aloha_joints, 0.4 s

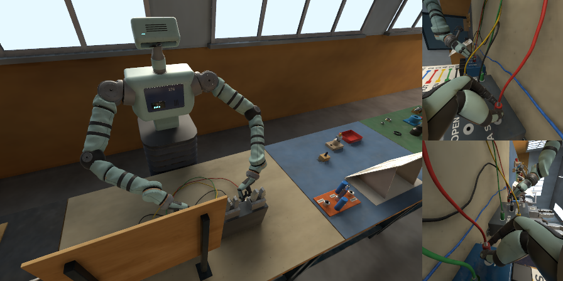R joints 47 34 -63 80 58 -26 -41, 550 -48 55, 66 3 -75, 0 100 4, 4, tips 14 27 105, 13 49 105, 6 38 53. L joints 36 54 -53 78 122 -28 -109, 548 257 50, 68 -3 -74, 0 100 -3, 2, tips 13 -29 104, 13 -50 104, 6 -38 53. Torso joints 344. Base. Camera 957 -119 863, -71 30 -64, 37 93 3
[0.621, 0.947, -0.933, 1.359, 2.132, -0.485, -1.898, 0.03, 0.013, -0.029, 0.104, 0.013, -0.050, 0.104, 0.006, -0.038, 0.053, 0.815, 0.589, -1.107, 1.399, 1.007, -0.453, -0.714, 0.05, 0.014, 0.027, 0.105, 0.013, 0.049, 0.105, 0.006, 0.038, 0.053, 0.344, 0.000, 0.000, 0.000]

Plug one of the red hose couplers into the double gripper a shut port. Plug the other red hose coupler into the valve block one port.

[0.648, 0.950, -0.961, 1.349, 2.125, -0.488, -1.848, 0.00, 0.014, -0.042, 0.099, 0.015, -0.037, 0.099, 0.006, -0.038, 0.053, 0.868, 0.599, -1.164, 1.370, 1.125, -0.438, -0.762, 0.00, 0.015, 0.034, 0.103, 0.014, 0.042, 0.103, 0.006, 0.038, 0.054, 0.344, 0.000, 0.000, 0.000]
